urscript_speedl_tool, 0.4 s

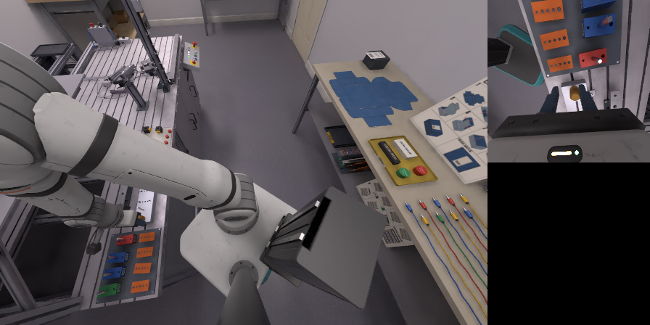R -411 653 97, 0 100 1, -100 0 -3, 39. Base. Camera 734, 0 87 49, 100 0 0

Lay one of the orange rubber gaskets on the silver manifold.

speedl(in_tool([0.050, -0.017, 0.024, 0.01, 0.00, -1.91]), a=5)
rq_move(165)
set_base([0.000, 0.000, 0.000])
